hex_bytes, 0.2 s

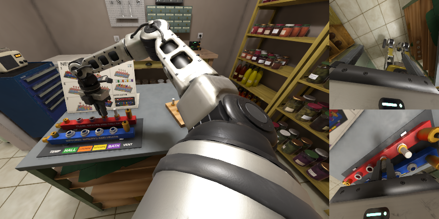R -294 337 400, 0 100 0, 96 0 -28, 13. L -359 109 -195, 0 100 0, 47 0 88, 110. Base. Head -62 38. Camera 427, 0 62 78, 100 0 0

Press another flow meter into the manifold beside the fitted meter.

80A7FB883800800800EDD800800800800800800000800800800800800
